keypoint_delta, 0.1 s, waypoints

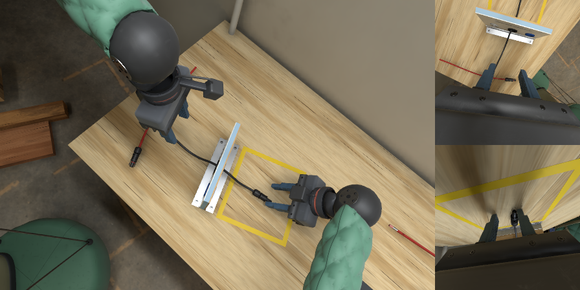R 240 698 123, -55 81 23, -37 1 -93, 40. L -13 509 224, 19 98 -7, -37 0 -93, 50. Camera 717, 12 93 34, 99 -13 0

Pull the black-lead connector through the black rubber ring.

R506470498502501503498501494 L500500501500499498500500498
